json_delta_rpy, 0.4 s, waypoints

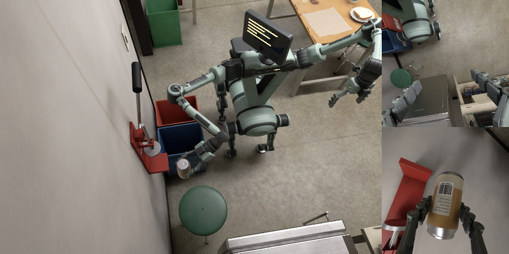R 588 -545 946, 30 -82 -49, 94 34 0, 63. L 467 215 1115, 0 0 -100, 0 100 0, 116. Camera 1014 -516 2095, -49 3 -87, 15 99 -5

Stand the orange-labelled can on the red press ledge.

{"right": {"position": {"x": -79.4, "y": -80.7, "z": -8.2}, "grip": 0.49}, "left": {"position": {"x": 0.0, "y": 0.1, "z": -0.2}}}
